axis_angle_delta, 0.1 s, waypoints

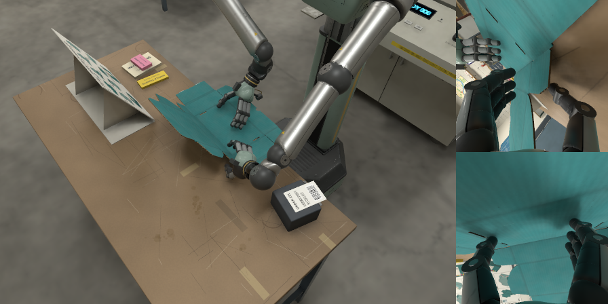R 514 -35 25, 66 -3 -75, 16 98 10, 120, tips 0 -70 145, 23 69 147, 0 68 147, -23 68 147. L 653 153 54, -18 -80 -57, 72 28 -63, 55, tips 0 37 145, 23 -36 147, 0 -36 147, -23 -36 147. Base. Camera 1143 722 1053, -39 -47 -79, -78 63 1

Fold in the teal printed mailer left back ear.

right position: -0.2 -0.1 -0.7; rotation: 0.59 0.80 0.09 1.3; gripper: 10.5; thumb: 0.0 0.6 0.2; index: 0.0 -0.8 0.2; middle: 0.0 0.0 0.0; ring: 0.0 0.0 0.0
left position: 0.2 0.0 -0.1; rotation: -0.49 -0.06 0.87 0.3; gripper: 5.5; thumb: 0.0 0.0 0.0; index: 0.0 0.0 0.0; middle: 0.0 0.0 0.0; ring: 0.0 0.0 0.0
base: -0.1 0.0 0.0
